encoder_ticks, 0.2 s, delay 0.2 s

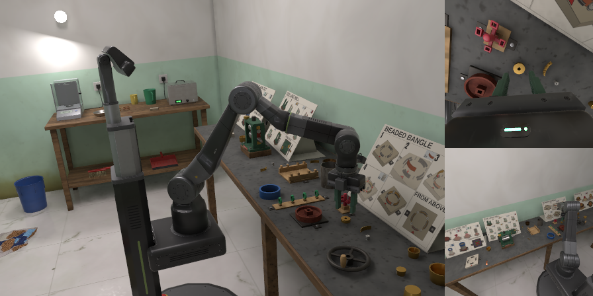R joints 34 44 61 0 76 -62, 520 -388 59, 0 0 -100, 48 -88 0, 42. Torso joints 314. Base. Camera -163 -1406 688, 25 92 -32, 95 -29 -8
2433,2543,2739,2046,2911,1338,42,314,0,0,2048

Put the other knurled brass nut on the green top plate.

2432,2547,2747,2044,2898,1338,42,314,0,0,2048
